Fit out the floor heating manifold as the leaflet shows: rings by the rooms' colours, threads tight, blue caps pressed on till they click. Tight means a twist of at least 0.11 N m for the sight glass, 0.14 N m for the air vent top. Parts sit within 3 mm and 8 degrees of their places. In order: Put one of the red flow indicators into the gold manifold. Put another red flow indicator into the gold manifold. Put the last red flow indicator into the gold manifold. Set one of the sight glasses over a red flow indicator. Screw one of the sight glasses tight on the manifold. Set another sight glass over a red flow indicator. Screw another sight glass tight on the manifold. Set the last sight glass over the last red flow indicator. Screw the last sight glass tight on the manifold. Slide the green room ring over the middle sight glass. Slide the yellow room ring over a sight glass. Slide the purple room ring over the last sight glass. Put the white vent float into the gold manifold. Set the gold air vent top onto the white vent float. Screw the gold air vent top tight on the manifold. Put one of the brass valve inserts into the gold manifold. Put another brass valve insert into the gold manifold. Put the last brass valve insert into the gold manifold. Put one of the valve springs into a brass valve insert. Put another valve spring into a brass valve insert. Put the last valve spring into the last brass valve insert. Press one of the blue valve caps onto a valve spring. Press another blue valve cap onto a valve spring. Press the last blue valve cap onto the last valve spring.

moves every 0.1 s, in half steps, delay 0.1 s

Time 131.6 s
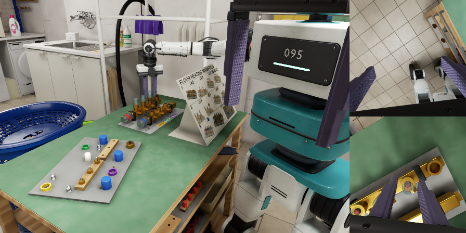C524 R464614569495599513593500537039e541548545 L527537324500600500445500584128e592503306

R503520497479500492500
R501514496483476494500e473502492
R501506498493438495500e487502495
R500500500498434499500
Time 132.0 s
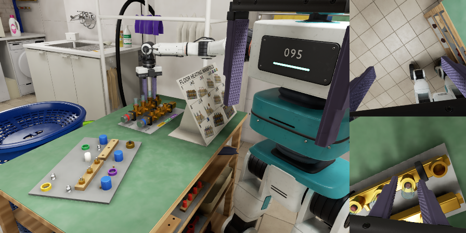C524 R464618568500600500587500549039e535547544 L527537324500600500445500584128e592503306

R500500500500466500500
R500500500
hold
hold
hold
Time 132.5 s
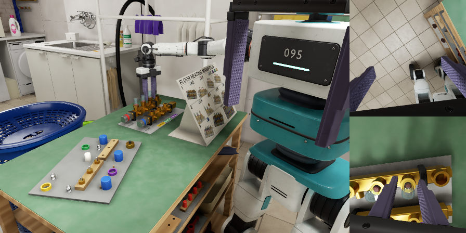C524 R464618568500600500573500568039e535547544 L527537324500600500445500584128e592503306

Re501486503
Re499476504
Re497476503
hold
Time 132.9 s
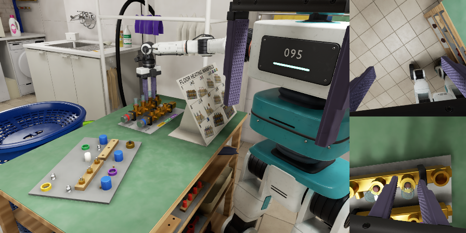C524 R464618568500600500573500568039e535544544 L527537324500600500445500584128e592503306

Re502492501
hold
hold
hold
